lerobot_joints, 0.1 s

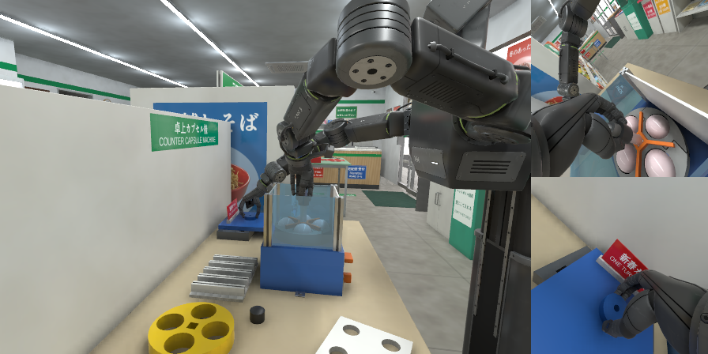R joints 85 45 -121 68 68 -25 47, 642 -334 821, 1 0 -100, 100 0 1, 39, tips 14 12 105, 20 64 105, 6 64 105, -9 36 47, -18 35 43. L joints 110 31 -121 110 127 -35 -44, 420 9 976, -1 0 -100, 13 99 0, 17, tips 1 -26 102, 20 -53 105, 5 -58 105, -11 -50 102, -23 -52 92. Torso joints 729. Base. Camera 414 775 1142, 15 -98 -14, -99 -15 1
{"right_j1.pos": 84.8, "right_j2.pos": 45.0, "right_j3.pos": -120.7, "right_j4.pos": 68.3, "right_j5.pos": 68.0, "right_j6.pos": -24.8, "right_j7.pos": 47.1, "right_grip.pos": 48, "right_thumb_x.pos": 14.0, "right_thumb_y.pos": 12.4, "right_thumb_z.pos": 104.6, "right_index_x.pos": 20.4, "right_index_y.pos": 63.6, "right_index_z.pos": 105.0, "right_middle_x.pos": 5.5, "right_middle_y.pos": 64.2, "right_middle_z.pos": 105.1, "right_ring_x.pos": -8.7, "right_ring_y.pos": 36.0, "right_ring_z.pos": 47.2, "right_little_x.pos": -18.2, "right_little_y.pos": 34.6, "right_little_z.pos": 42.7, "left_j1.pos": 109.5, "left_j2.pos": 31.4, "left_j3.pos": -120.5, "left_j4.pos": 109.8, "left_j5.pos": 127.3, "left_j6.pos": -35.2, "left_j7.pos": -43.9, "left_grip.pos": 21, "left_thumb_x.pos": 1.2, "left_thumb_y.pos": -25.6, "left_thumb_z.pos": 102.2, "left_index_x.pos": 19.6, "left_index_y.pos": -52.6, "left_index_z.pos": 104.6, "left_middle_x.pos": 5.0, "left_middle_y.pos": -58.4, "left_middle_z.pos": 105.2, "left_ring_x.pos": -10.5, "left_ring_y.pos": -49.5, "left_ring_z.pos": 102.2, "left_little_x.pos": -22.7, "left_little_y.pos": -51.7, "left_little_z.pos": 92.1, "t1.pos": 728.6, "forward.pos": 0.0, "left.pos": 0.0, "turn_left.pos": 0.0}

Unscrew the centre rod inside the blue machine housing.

{"right_j1.pos": 84.4, "right_j2.pos": 44.6, "right_j3.pos": -120.7, "right_j4.pos": 67.7, "right_j5.pos": 68.2, "right_j6.pos": -24.5, "right_j7.pos": 46.9, "right_grip.pos": 30, "right_thumb_x.pos": 15.9, "right_thumb_y.pos": 37.5, "right_thumb_z.pos": 98.5, "right_index_x.pos": 18.8, "right_index_y.pos": 51.7, "right_index_z.pos": 102.4, "right_middle_x.pos": 5.1, "right_middle_y.pos": 52.2, "right_middle_z.pos": 102.0, "right_ring_x.pos": -9.0, "right_ring_y.pos": 35.4, "right_ring_z.pos": 47.0, "right_little_x.pos": -17.8, "right_little_y.pos": 34.7, "right_little_z.pos": 42.6, "left_j1.pos": 115.5, "left_j2.pos": 30.3, "left_j3.pos": -127.5, "left_j4.pos": 114.2, "left_j5.pos": 120.1, "left_j6.pos": -24.5, "left_j7.pos": -26.3, "left_grip.pos": 6, "left_thumb_x.pos": 22.3, "left_thumb_y.pos": -66.5, "left_thumb_z.pos": 77.3, "left_index_x.pos": 16.9, "left_index_y.pos": -29.2, "left_index_z.pos": 93.1, "left_middle_x.pos": 4.4, "left_middle_y.pos": -40.7, "left_middle_z.pos": 98.2, "left_ring_x.pos": -10.6, "left_ring_y.pos": -49.4, "left_ring_z.pos": 102.2, "left_little_x.pos": -22.8, "left_little_y.pos": -51.6, "left_little_z.pos": 92.1, "t1.pos": 730.6, "forward.pos": 0.0, "left.pos": 0.0, "turn_left.pos": 0.0}
